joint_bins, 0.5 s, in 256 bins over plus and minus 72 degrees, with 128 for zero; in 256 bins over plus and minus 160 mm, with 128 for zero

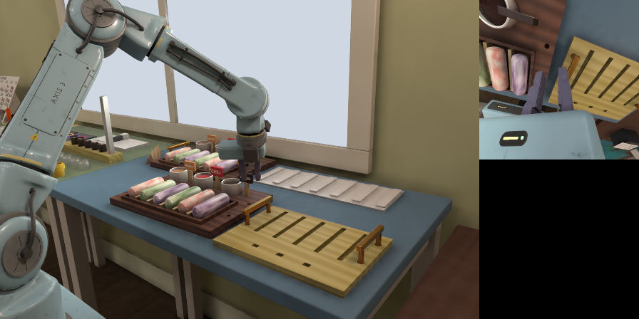R joints -19 35 -43 101 30 58 87, 594 -71 108, 21 11 -97, 52 -85 2, 22. Torso joints 487. Base. Camera -89 -628 415, 72 63 -29, 65 -76 -5

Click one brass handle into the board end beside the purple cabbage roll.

122 129 116 138 140 118 153 78 128 128 128 128
